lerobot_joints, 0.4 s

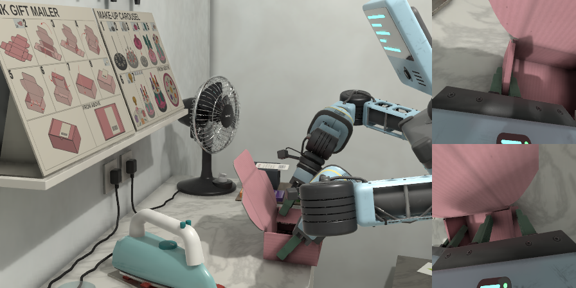R joints 138 45 -108 126 67 -59 92, 513 -126 70, 43 25 -86, 0 -96 -28, 50. L joints 122 26 -102 125 42 -86 100, 497 60 25, 61 -5 -79, -7 -100 0, 9. Torso joints 281. Base. Camera 388 1389 558, 20 -96 -20, -98 -21 1
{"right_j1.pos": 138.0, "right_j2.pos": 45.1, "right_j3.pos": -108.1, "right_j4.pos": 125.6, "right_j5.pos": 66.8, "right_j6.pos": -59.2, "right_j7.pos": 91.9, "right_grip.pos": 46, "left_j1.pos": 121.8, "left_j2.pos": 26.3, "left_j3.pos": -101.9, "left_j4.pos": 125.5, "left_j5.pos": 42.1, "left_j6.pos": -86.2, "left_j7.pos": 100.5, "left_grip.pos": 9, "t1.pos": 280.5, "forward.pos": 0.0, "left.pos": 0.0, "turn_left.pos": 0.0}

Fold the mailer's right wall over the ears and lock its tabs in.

{"right_j1.pos": 138.6, "right_j2.pos": 32.8, "right_j3.pos": -115.1, "right_j4.pos": 127.0, "right_j5.pos": 53.0, "right_j6.pos": -76.3, "right_j7.pos": 106.6, "right_grip.pos": 46, "left_j1.pos": 121.1, "left_j2.pos": 26.7, "left_j3.pos": -103.0, "left_j4.pos": 125.9, "left_j5.pos": 39.2, "left_j6.pos": -85.8, "left_j7.pos": 101.1, "left_grip.pos": 4, "t1.pos": 279.6, "forward.pos": 0.0, "left.pos": -0.1, "turn_left.pos": 0.0}
